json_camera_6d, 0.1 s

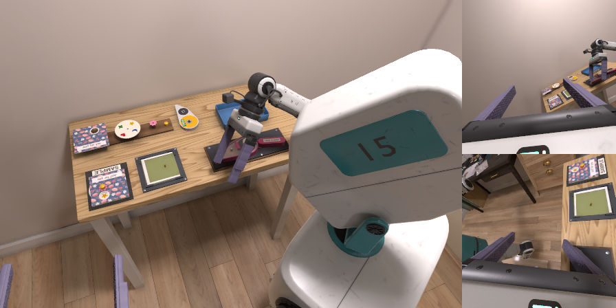R -17 42 929, -39 89 24, -32 -38 87, 128. L -234 165 450, -28 -70 66, 90 5 43, 128. Base. Camera 1667, 4 -62 -78
{"right": {"position": [-0.017, 0.042, 0.929], "rotation": [-0.860, -0.262, -0.437, -0.325, -0.379, 0.867], "gripper": 0.128}, "left": {"position": [-0.234, 0.165, 0.450], "rotation": [0.329, -0.712, -0.620, 0.903, 0.046, 0.426], "gripper": 0.128}, "base": [0.000, 0.000, 0.000]}

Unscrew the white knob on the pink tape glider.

{"right": {"position": [-0.006, 0.023, 0.968], "rotation": [-0.955, -0.258, -0.146, -0.009, -0.467, 0.884], "gripper": 0.128}, "left": {"position": [-0.234, 0.165, 0.450], "rotation": [0.328, -0.712, -0.620, 0.904, 0.046, 0.426], "gripper": 0.128}, "base": [0.000, 0.000, 0.000]}
